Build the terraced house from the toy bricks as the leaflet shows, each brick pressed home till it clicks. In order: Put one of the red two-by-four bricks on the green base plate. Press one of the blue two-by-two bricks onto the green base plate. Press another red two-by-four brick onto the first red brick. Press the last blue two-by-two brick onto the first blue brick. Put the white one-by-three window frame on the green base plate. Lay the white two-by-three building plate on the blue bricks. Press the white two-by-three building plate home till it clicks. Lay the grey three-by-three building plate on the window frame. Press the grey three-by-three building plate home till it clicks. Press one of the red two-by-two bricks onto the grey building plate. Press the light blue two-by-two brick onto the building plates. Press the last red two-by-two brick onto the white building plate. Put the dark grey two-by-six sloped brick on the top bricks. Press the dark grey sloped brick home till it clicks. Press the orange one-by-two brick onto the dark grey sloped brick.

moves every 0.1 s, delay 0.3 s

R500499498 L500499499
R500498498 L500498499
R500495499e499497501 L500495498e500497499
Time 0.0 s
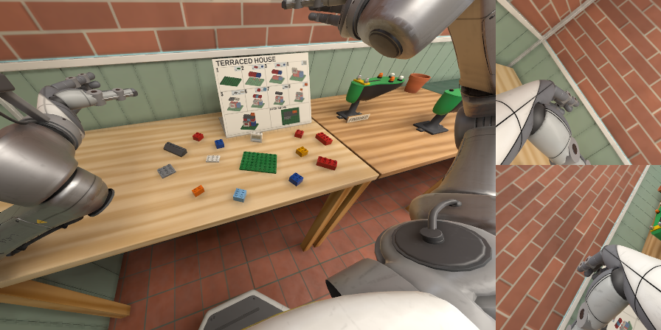C543 R529497374424498564564501576104t509490633i525612635m507613635r489613631e624541322 L425530345542498591591501458104t509510633i525388635m506387635r489387631e363583263

R499491499e499493501 L499491498e500493499
R499487498e499489501 L499488499e500489499
R500483498e499485501 L500484499e500485499
R500480498e500481501 L500480498e500481499
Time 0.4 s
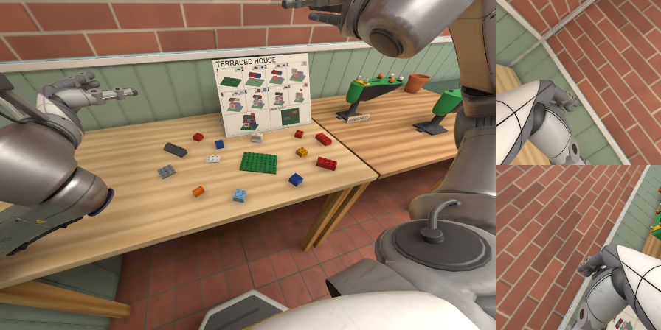C543 R529497374424498564564502576104t509490633i525612635m507613635r489613631e624542322 L425530345542498591591501458104t509510633i525388635m506387635r489387631e363583263

R500477498e499479501 L500477498e500479500
R500474499e498478502 L499474499e500477502
R499473499e498478502 L499474499e500477502
R499477499e498480502 L500477499e500479501
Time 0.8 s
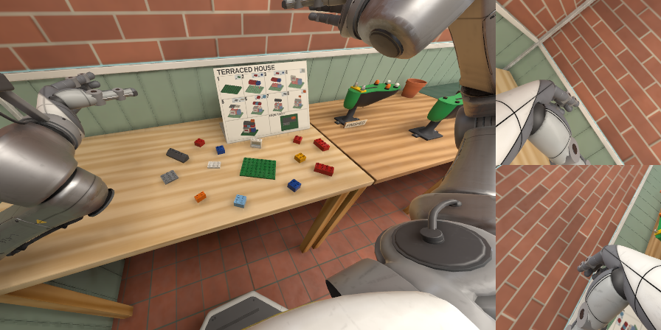C543 R529496374424498565564501576104t509490633i525612635m507613635r489613631e624543322 L425530345542498591591501458104t509510633i525388635m506387635r489387631e363584263

R500479498e499481501 L500479498e500481499
R500478498e499480501 L499478498e500480499
R500479498e499481501 L499479498e500481499
R499479498e499481501 L500479499e500480500
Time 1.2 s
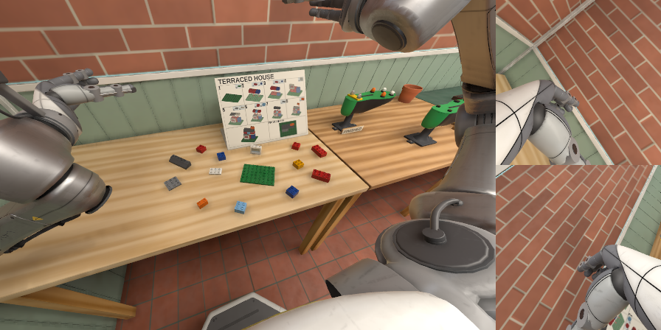C543 R529495374424498565564501576104t509490633i525612635m507613635r489613631e623542323 L425528346542498591591501458104t509510633i525388635m506387635r489387631e363583264

R499479498e499481501 L500480499e500481499
R500478499e499480501 L500479499e500480499
R500478498e499480501 L500478498e500479500
R500478498e499480501 L499478498e500480500
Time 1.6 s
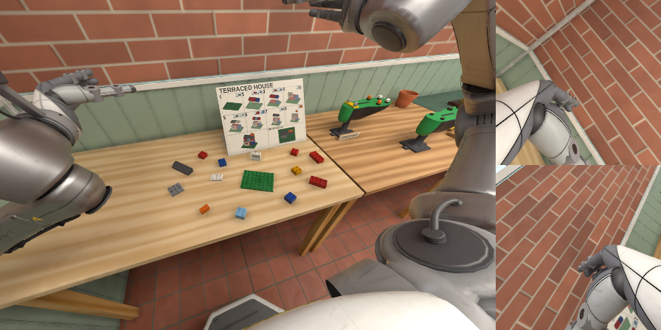C543 R529495374424498564564501576104t509490633i525612635m507613635r489613631e623542323 L425528345542498591591501458104t509510633i525388635m506387635r489387631e363583264

R500480498e499482501 L499480498e500482499
R499480499e499482501 L499480499e500482499
R499480499e499482501 L500480499e500482499
R500479498e499481501 L500479498e500480500
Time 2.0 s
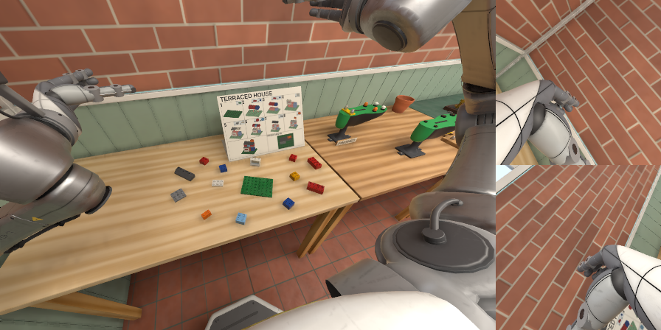C543 R529495374424498565565501576104t509490633i525612635m507613635r489613631e623541323 L425528345542498591591501458104t509510633i525388635m506387635r489387631e363582264

R500479498e499481501 L500479498e500481500
R500480498e499482501 L500480498e500482499
R499479498e499481501 L499480499e500481499
R499478498e499481502 L499479499e500480500
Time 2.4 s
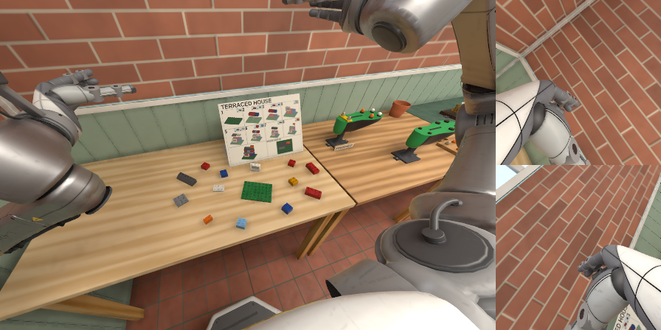C543 R529495374424498565564501576104t509490633i525612635m507613635r489613631e623542323 L425528345542498591591501458104t509510633i525388635m506387635r489387631e363583264

R500480498e499482501 L500480498e500481499
R500479498e499481501 L500479498e500480499
R500477498e499480501 L500478498e500480500
R500479498e499481501 L499479498e500481500
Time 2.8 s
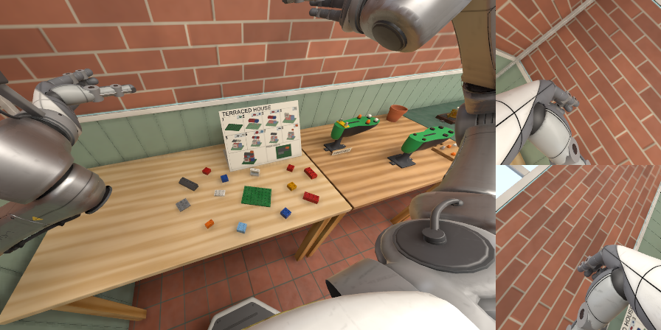C543 R529495374424498564564501576104t509490633i525612635m507613635r489613631e623541323 L425528345542498591591501458104t509510633i525388635m506387635r489387631e363583264

R499481498e499483501 L499481498e500483499
R499481499e499483502 L500481499e500483499
R500478499e499481502 L500479499e500480500
R500478498e499481501 L500479498e500480499
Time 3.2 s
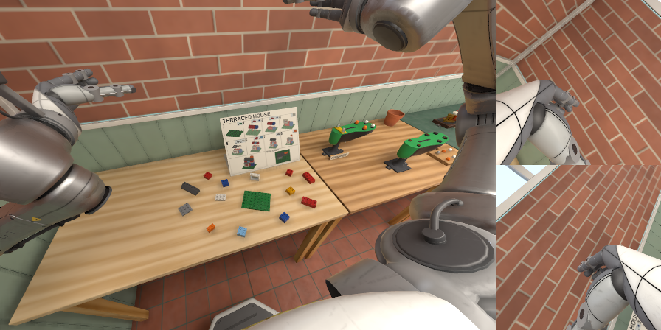C543 R529495374424498565564502576104t509490633i525612635m507613635r489613631e623541322 L425528345542498591591501458104t509510633i525388635m506387635r489387631e363582264

R500481497e500482501 L500481498e500482498
R499484498e501483500 L499483498e500483496
R499487498e500487500 L499487498e500487497
R500491498e499493501 L500492498e500493499
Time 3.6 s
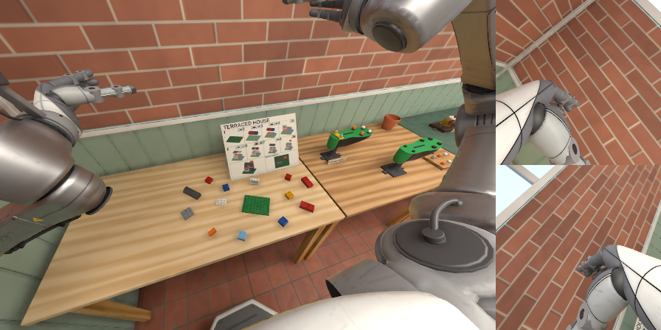C543 R529495374424498564564501576104t509490633i525612635m507613635r489613631e623542322 L425529345542498591591501458104t509510633i525388635m506387635r489387631e363583264

Re499498501 L500496499e500497500
hold
hold
R499498498
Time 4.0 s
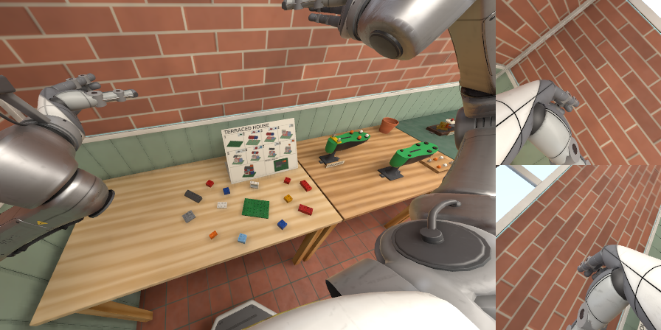C543 R530497374424498565564501576104t509490633i525612635m507613635r489613631e624542322 L425530345542498591591501458104t509510633i525388635m506387635r489387631e363583263

hold
hold
Ri499500500m500497500
Ri497500500m499479497r499486501
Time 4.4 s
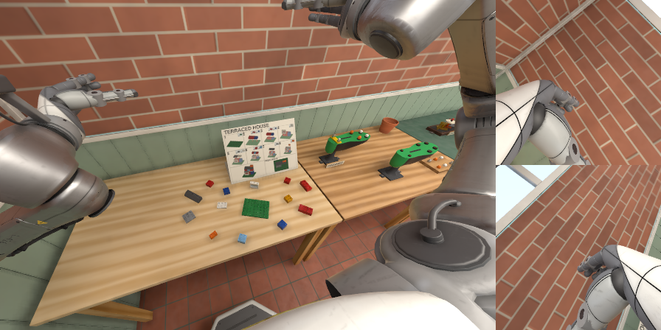C543 R529497374424498564564501576104t509490633i525612635m507613635r489613631e624542322 L425530345542498591591501458104t509510633i525388635m506387635r489387631e363583263

Ri494500500m499449481r499458493
Ri493500499m500442455r500436464
Rm501462452r501451446
Rm501487468r502477455
Rm501499489
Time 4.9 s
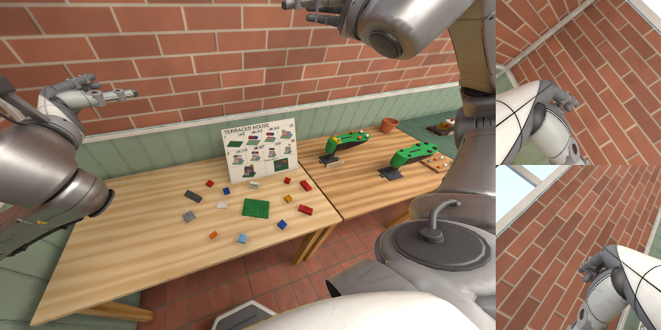C543 R529497374424498565564501576092t509490633i521612635m506585630r488593631e624542322 L425530345542498591591501458104t509510633i525388635m506387635r489387631e363583263

Rm500500496r501499493
Rr500501495
hold
R499500498
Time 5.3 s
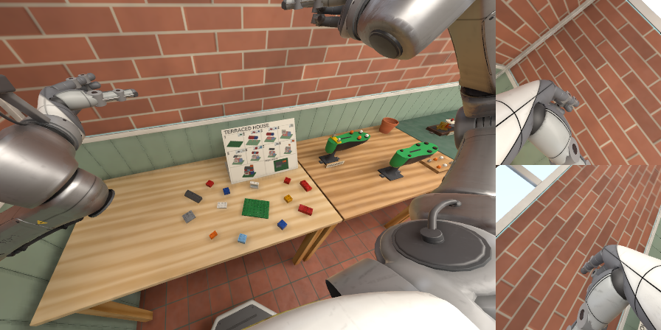C543 R529497374424498565564501576074t509490633i517612634m507547582r489543576e624542322 L425530345542498591591501458104t509510633i525388635m506387635r489387631e363583263

R496504498498498501500
R489512497495494504500e499507502
R481523495490489508500e501512501
R474534492484484512500e501516500
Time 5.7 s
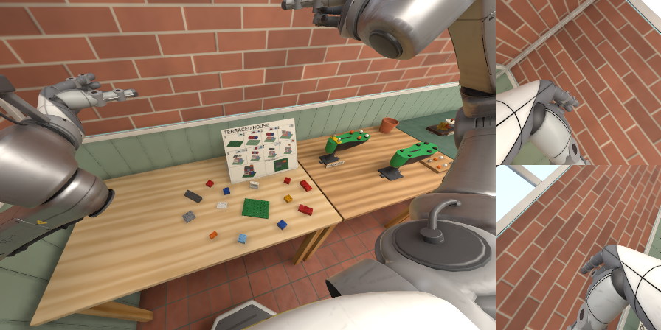C543 R529497374424498565564501576074t509490633i517612634m506547580r489544572e624542322 L425530345542498591591501458104t509510633i525388635m506387635r489387631e363583263

R468542487478480517500e501520500
R465547480471478523500e501526499
R465548473464477528500e502531497
R468546466456477533500e503537494
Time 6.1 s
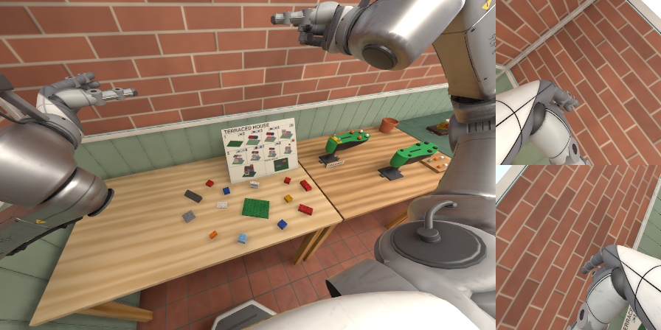C543 R521507372415498552551521584074t509490633i517612634m506547580r489544571e624546323 L425530345542498591591501458104t509510633i525388635m506387635r489387631e363582263

R475538464448479539500e503540489
R483528466439483543500e506543485
R493519474432486546500e505544480
R505512487426491549500e507546473
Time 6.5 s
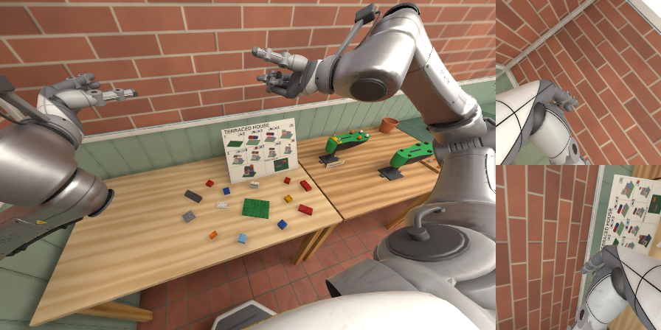C543 R506527360406479528503575567074t509490633i517612634m506547580r489544571e625559321 L425530345542498591591501458104t509510633i525388635m506387635r489387631e363583263

R517510505421496551500e507547468
R528517523418501551500e506546464
R539530538417506551500e505546459
R549547546418511552500
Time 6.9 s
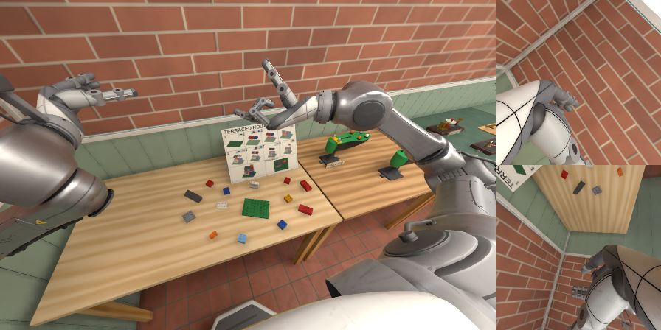C543 R503535351426454549437574475074t509490633i517612634m506547580r489544571e628576312 L425530345542498591591501458104t509510633i525388635m506387635r489387631e363583263

R556567547421516551500
R561586541424521548500e505529448
R562600527430526544500e504524449
R560609509435529540500e504517450
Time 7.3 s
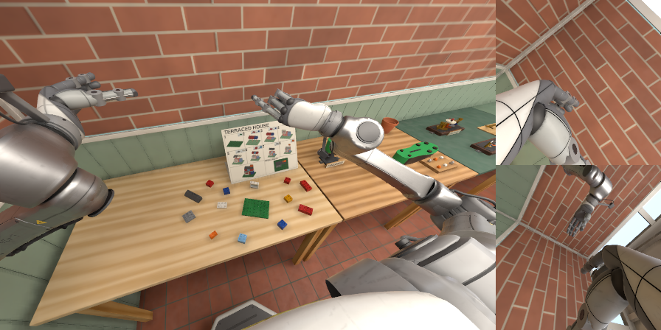C543 R521550367455501589420455460074t509490633i517612634m506547580r489544571e632593294 L425530345542498591591501458104t509510633i525388635m506387635r489387631e363583263

R556607492442530534500e502511454
R550602479449530528500e502506458
R543591469456529522500e501503464
R535575464463525516500e501501471
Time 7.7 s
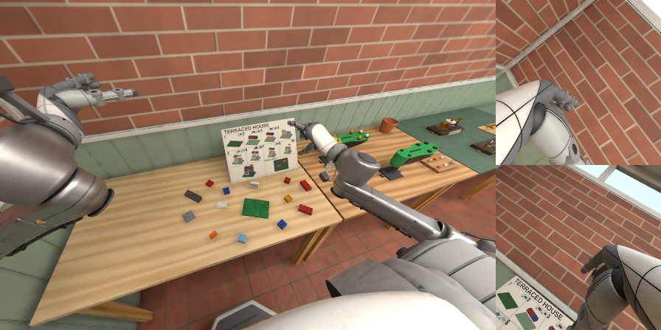C543 R547594379459563566475423558074t509490633i517612634m506547580r489544571e634602271 L425530345542498591591501458104t509510633i525388635m506387635r489387631e363583263

R526558465470521512500e501499478
R518541472479516507500e500499486
R510524482487509503500e500499493
R504509491494504501500e501499499
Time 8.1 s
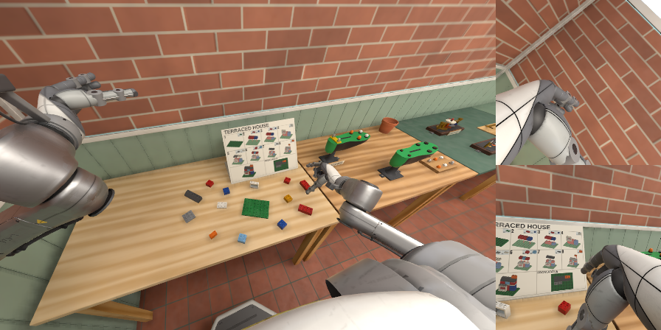C543 R566635367452581534528477593074t509490633i517612634m506547580r489544571e635604254 L425530346542498591591501458104t509510633i525388635m506387635r489387631e363583263

hold
R500499499
hold
hold
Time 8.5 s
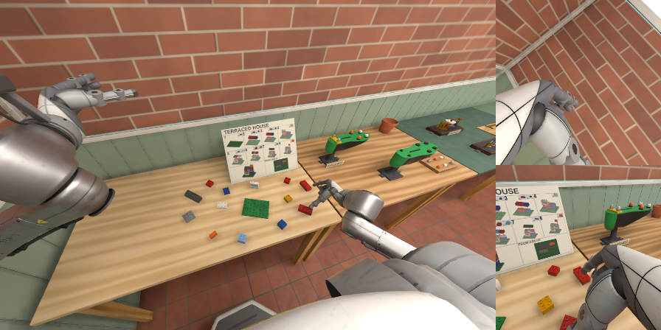C543 R571647358450583524543500590074t509490633i517612634m506547580r489544571e635604249 L425530346542498591591501458104t509510633i525388635m506387635r489387631e363583263

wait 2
R499498498
hold
R500498498
hold
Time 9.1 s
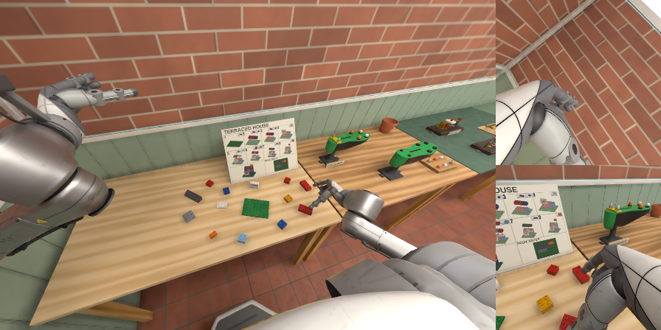C543 R571647358450583524543500590074t509490633i517612634m506547580r489544571e635604249 L425530346542498591591501458104t509510633i525388635m506387635r489387631e363583263

hold
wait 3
R499507499t501504501i500493502
R499516499t501507501i500489502
R500525499t502509500i500487501
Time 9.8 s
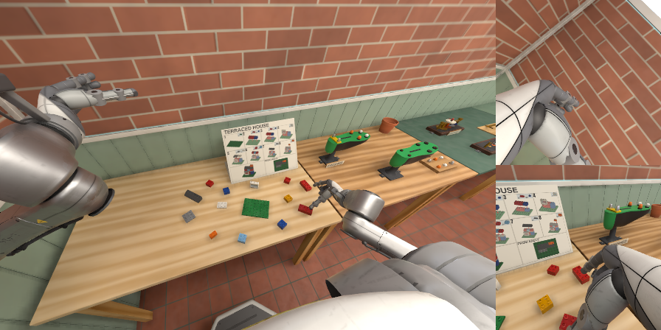C543 R571647358450583524543500590074t509490633i517612634m506547580r489544571e635604249 L425530346542498591591501458104t509510633i525388635m506387635r489387631e363583263

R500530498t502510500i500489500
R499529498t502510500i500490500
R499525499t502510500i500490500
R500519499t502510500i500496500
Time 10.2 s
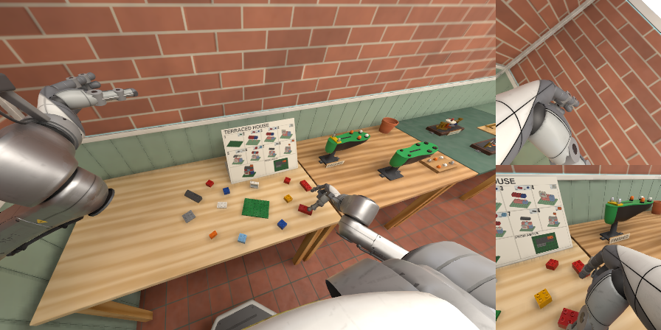C543 R571656358450583524543500590058t510499634i517599636m506547580r489544571e632608247 L425530346542498591591501458104t509510633i525388635m506387635r489387631e363583263

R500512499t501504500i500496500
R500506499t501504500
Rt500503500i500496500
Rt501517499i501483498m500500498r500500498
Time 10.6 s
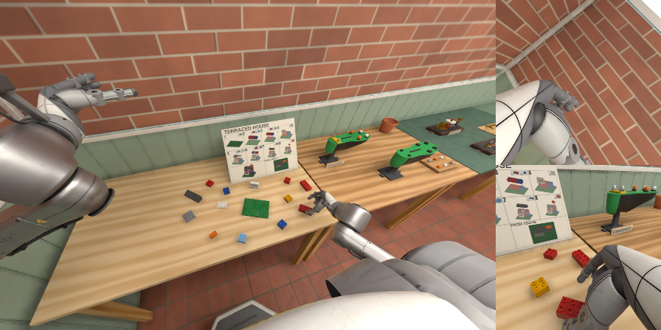C543 R571666358450583524543500590041t512511634i517589636m506547580r489544571e627614245 L425530346542498591591501458104t509510633i525388635m506387635r489387631e363583263

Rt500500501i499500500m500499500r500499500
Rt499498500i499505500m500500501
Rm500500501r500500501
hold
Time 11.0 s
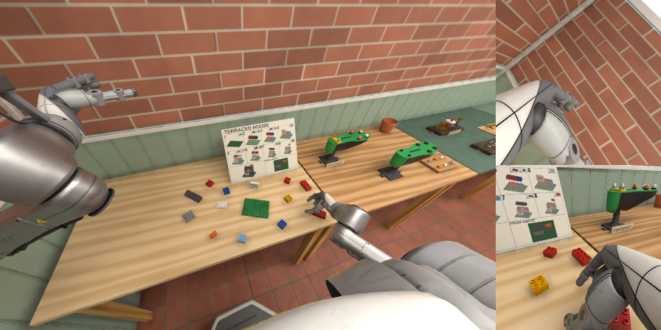C543 R571667358450583524543500590025t514521634i517578635m506547579r489544570e626615245 L425530346542498591591501458104t509510633i525388635m506387635r489387631e363583263

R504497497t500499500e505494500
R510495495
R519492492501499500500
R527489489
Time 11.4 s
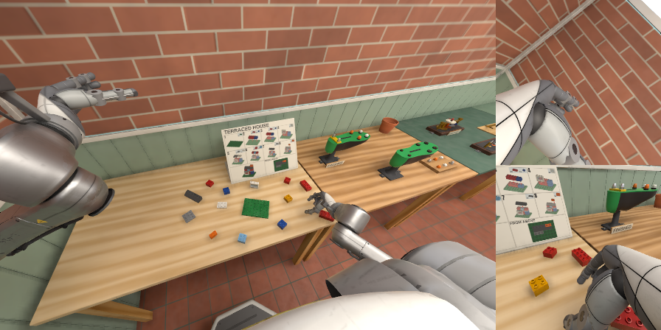C543 R571667358450583524543500590035t513516634i516587635m506547580r489543571e626615245 L425530346542498591591501458104t509510633i525388635m506387635r489387631e363583263

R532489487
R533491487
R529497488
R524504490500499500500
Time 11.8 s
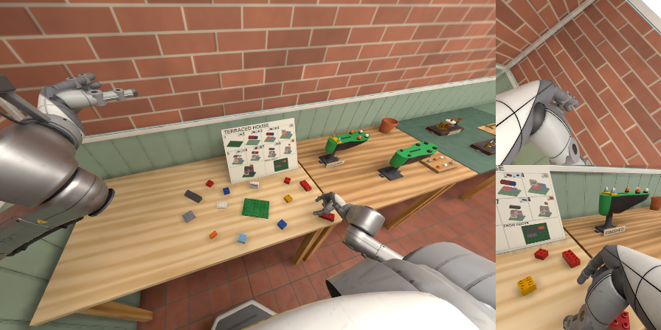C543 R581664354450583524543500591036t513515634i516587635m506547580r489543571e631608241 L425530346542498591591501458104t509510633i525388635m506387635r489387631e363583263

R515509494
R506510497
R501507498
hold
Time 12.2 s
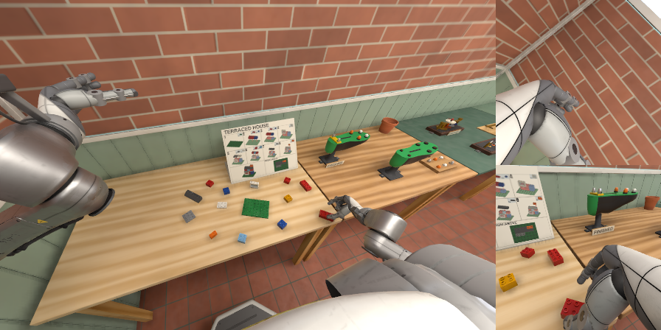C543 R593664350449583523542500591036t513515634i516587635m506547580r489543571e636599235 L425530346542498591591501458104t509510633i525388635m506387635r489387631e363583263

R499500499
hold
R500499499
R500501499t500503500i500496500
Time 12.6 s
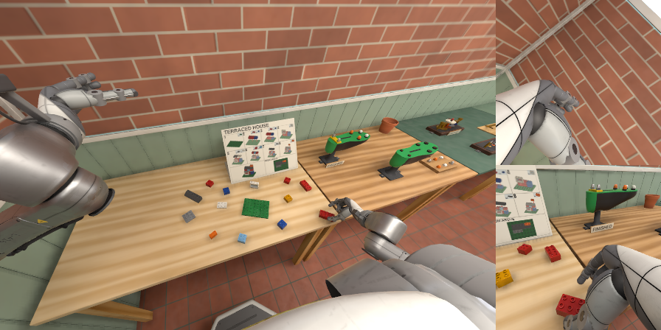C543 R594667349449583523542500591036t513515634i516587635m506547580r489543571e635600234 L425530346542498591591501458104t509510633i525388635m506387635r489387631e363583263

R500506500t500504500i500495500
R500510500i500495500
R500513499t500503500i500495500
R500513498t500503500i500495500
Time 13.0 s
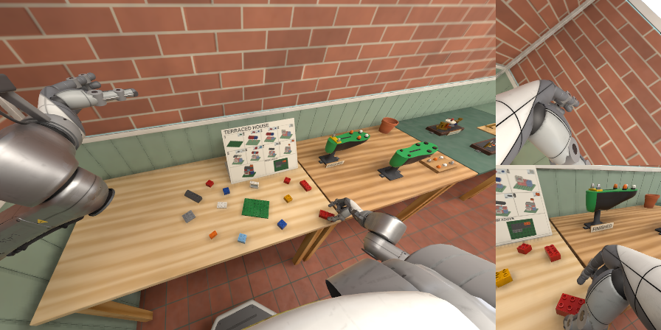C543 R594668349449583523542500591033t513516634i516585635m506547580r489543571e635600234 L425530346542498591591501458104t509510633i525388635m506387635r489387631e363583263

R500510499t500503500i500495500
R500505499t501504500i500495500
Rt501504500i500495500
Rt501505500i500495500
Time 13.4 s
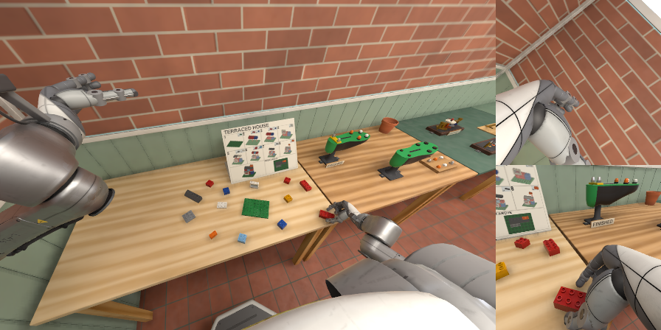C543 R594673349449583523542500591027t514520634i516579636m507547580r489543571e633604234 L425530346542498591591501458104t509510633i525388635m506387635r489387631e363583263

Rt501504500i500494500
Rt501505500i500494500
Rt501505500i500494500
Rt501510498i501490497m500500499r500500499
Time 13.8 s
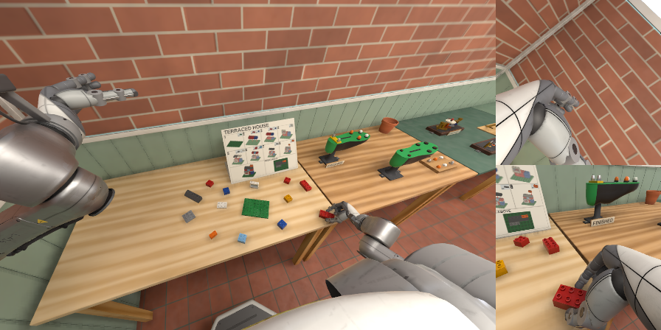C543 R594674350449583523542500591019t514525634i516573636m507547580r489543571e632605234 L425530346542498591591501458104t509510633i525388635m506387635r489387631e363583263

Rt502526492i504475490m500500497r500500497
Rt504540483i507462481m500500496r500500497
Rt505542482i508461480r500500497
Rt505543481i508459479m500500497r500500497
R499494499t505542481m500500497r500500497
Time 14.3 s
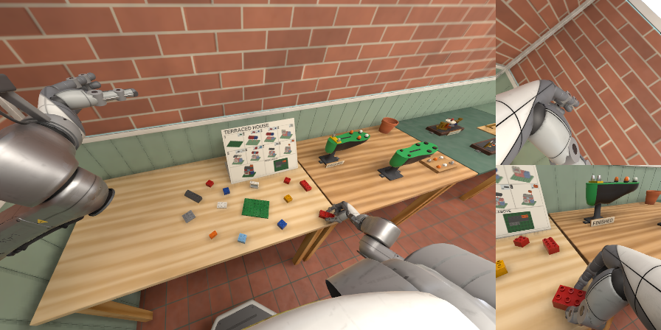C543 R594674350449583523542500591015t515527634i516569635m507547579r489544570e632605234 L425530346542498591591501458104t509510633i525388635m506387635r489387631e363583263

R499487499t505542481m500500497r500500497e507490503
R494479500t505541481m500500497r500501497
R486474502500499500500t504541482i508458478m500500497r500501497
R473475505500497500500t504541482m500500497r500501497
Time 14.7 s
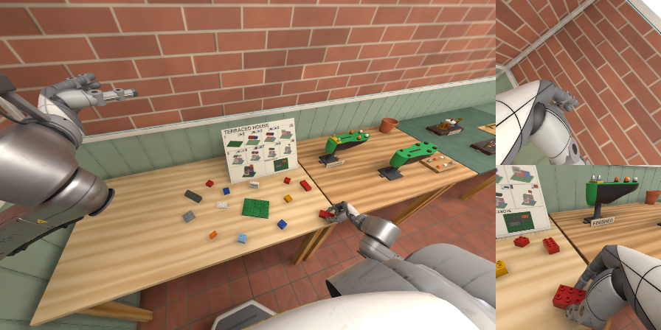C543 R594674350449583523542500591013t515529634i517570635m507547574r489544566e632604234 L425530346542498591591501458104t509510633i525388635m506387635r489387631e363583263

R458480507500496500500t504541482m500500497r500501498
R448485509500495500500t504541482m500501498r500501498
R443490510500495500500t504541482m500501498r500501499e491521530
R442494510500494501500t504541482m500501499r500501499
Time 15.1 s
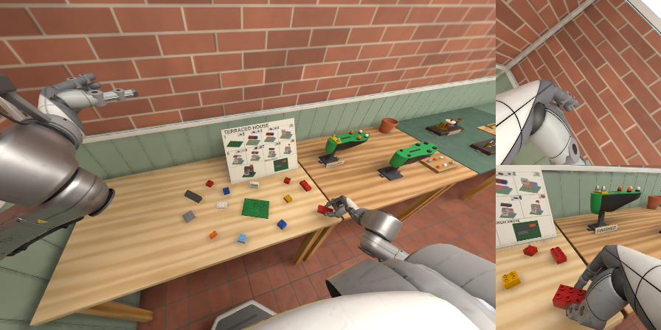C543 R587664351449583522540500592013t515529634i517570636m507547571r489545562e636600237 L425530346542498591591501458104t509510633i525388635m506387635r489387631e363583263

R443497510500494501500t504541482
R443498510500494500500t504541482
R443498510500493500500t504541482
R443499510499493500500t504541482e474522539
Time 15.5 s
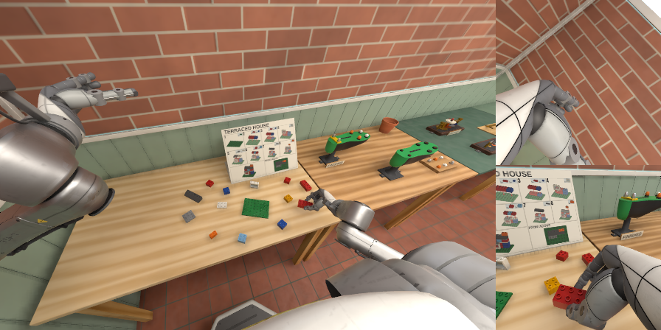C543 R563659355447583519533500594014t515529634i517570636m507548568r489546560e631609249 L425530346541498591591501459104t509510633i525388635m506387635r489387631e363583263

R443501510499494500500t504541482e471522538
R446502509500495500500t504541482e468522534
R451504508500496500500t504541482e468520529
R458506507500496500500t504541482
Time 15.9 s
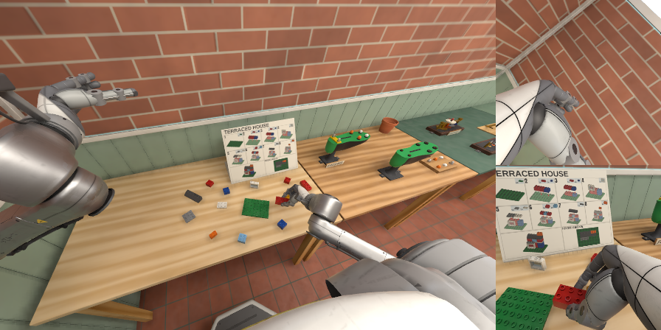C543 R538660360446583513524500597014t515529634i517570636m507548568r489546560e621621264 L425530346541498591591501459104t509510633i525388635m506387635r489387631e363583263

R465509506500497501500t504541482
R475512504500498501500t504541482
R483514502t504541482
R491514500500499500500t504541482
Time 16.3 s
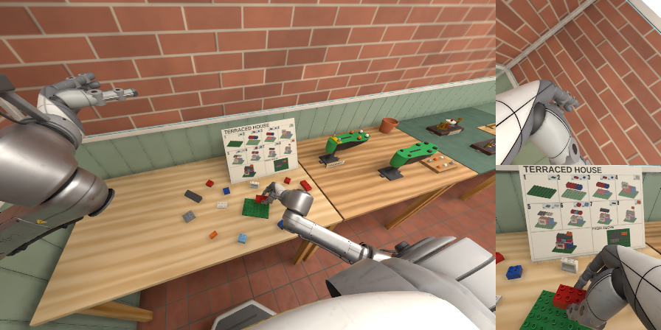C543 R516662364446584509517501598014t515529634i517570636m507548568r489546560e607630277 L425530345541498591591501459104t509510633i525388635m506387635r489387631e363583263

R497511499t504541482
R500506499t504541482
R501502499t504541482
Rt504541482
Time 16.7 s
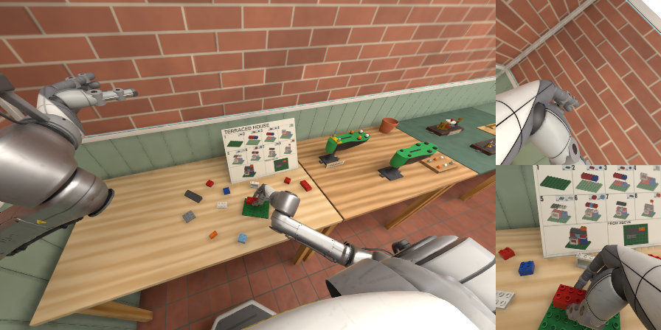C543 R508668366445583507515501599014t515529634i517570636m507548568r489546560e599634279 L425530345542498591591501458104t509510633i525388635m506387635r489387631e363583263

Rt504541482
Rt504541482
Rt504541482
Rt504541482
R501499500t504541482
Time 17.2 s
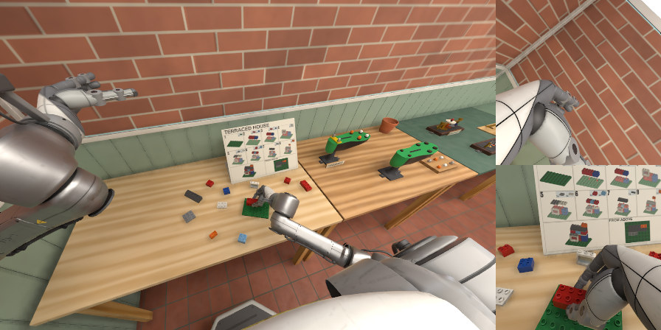C543 R508670366445583507515501599014t515529634i517570636m507548568r489546560e599635278 L425530345542498591591501458104t509510633i525388635m506387635r489387631e363583263

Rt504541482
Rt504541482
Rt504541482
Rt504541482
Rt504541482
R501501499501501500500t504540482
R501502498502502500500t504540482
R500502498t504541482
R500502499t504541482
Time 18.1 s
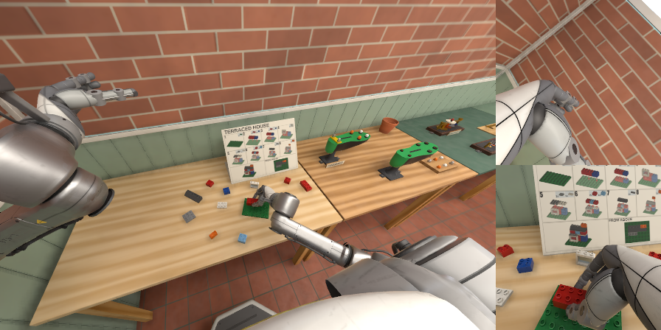C543 R508670366445583508515501599014t515529634i517570636m507548568r489546560e599634278 L425530345542498591591501458104t509510633i525388635m506387635r489387631e363583263

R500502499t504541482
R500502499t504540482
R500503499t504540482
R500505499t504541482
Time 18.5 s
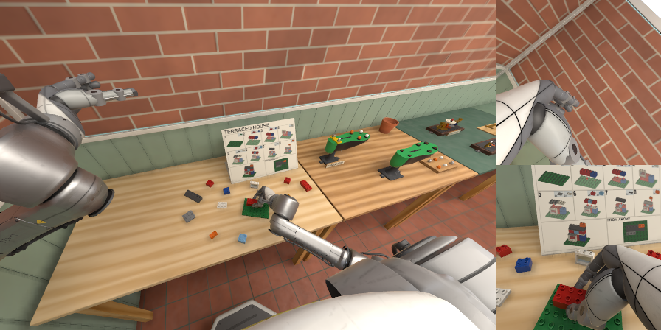C543 R508671366445583510517499599014t515529634i517570636m507548568r489546560e598636276 L425530345542498591591501458104t509510633i525388635m506387635r489387631e363583263

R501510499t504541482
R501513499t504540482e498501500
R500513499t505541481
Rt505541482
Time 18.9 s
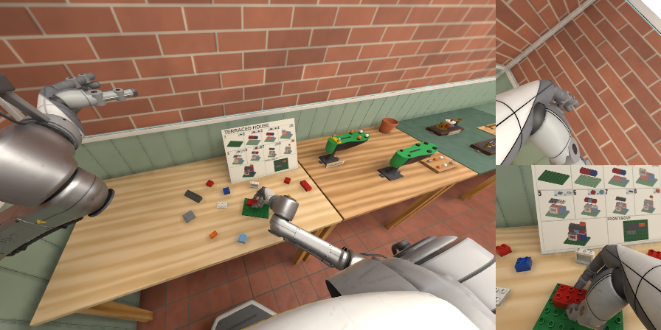C543 R508672366445583510516499599014t515529634i517570635m507548568r489546560e597636276 L425530345542498591591501458104t509510633i525388635m506387635r489387631e363583264

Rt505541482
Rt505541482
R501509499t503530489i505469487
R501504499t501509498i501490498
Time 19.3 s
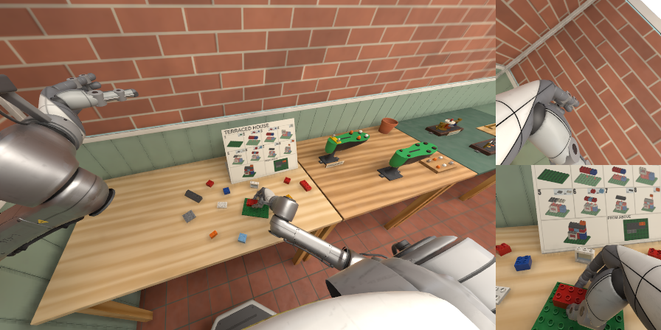C543 R508673367445583510517499599013t515530634i517570635m507548568r489546560e597636277 L425530346542498591591501458104t509510633i525388635m506387635r489387631e363583264

R501500499t500499500i501500500
R501499499i501501500
R500498499i500501500
R500492498t500501500i500501500
R500484499500501500500t500498500i500503500
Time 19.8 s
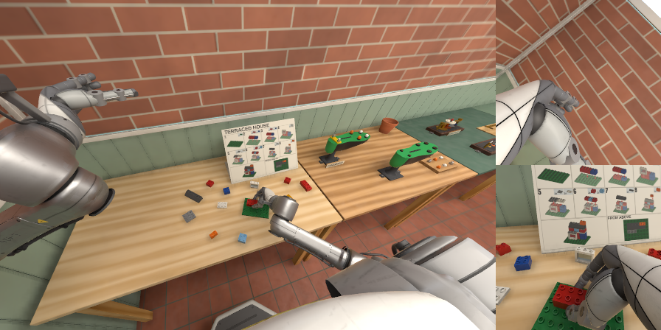C543 R508673366445583510516499599016t515528634i517571636m507548568r489546560e598636276 L425530346542498591591501458104t509510633i525388635m506387635r489387631e363583263

R499473499500504500500t499494500i500507500m500499504r500499504
R496464500500509500500t499491500i500510500m500498507r500497507e490503508
R490458503500515500500t498491500i499510500m500498508r500497507
R481456508500520500500t499493500m500500507r500499506
